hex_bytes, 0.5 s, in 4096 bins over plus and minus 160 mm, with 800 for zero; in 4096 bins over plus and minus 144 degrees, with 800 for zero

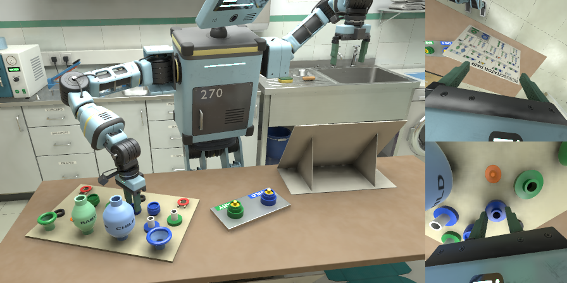R -279 665 881, 0 100 0, -73 0 68, 39. L 488 236 1160, 0 100 0, 95 0 30, 110. Base. Camera 700, 0 43 90, 100 1 0

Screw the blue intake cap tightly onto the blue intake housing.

7FD800807800800800FB3800800800800800800000800800800
